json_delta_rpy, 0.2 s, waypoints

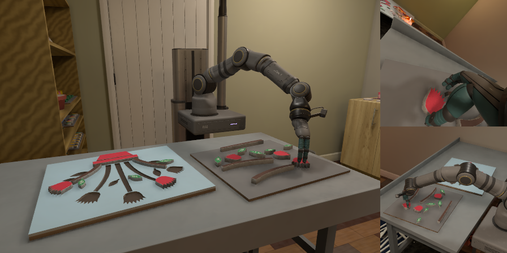R 641 107 45, -1 0 -100, 77 -64 -1, 69, tips 12 -2 104, 18 80 105, 3 80 105. Base. Camera 1215 -472 329, -92 31 -24, 33 95 -2

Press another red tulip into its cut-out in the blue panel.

{"arm": {"position": {"x": 0.1, "y": 0.4, "z": -0.6}, "rotation": {"roll": 0.1, "pitch": -0.1, "yaw": 0.1}, "thumb": {"thumb_x": 0.1, "thumb_y": 0.1, "thumb_z": 0.0}, "index": {"index_x": 0.0, "index_y": 0.2, "index_z": 0.0}, "middle": {"middle_x": 0.0, "middle_y": 0.2, "middle_z": 0.0}}, "base": {"forward": 0.1, "left": 0.0, "turn_left": 0.0}}
